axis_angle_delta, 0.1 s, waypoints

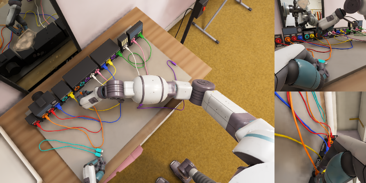R 811 70 63, 76 2 -64, -1 100 2, 0, tips 20 47 154, 24 72 157, 9 56 78. L 484 239 -6, 14 -55 -82, -94 18 -29, 0, tips 46 -81 125, 28 -56 79, 8 -50 80. Base. Camera 374 84 1095, 22 -22 -95, -70 -71 0

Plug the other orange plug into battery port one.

right position: 0.9 0.0 0.0; rotation: 0.14 -0.44 -0.89 2.6; gripper: 0.1; thumb: 0.4 1.6 -0.5; index: 0.2 -1.6 -0.5; middle: 0.0 0.0 -0.1
left position: 0.1 -0.1 -1.0; rotation: -0.90 0.43 0.02 1.0; thumb: -0.3 0.2 0.1; index: 0.0 0.1 0.1; middle: 0.0 0.1 0.3
base: 0.0 0.0 0.0
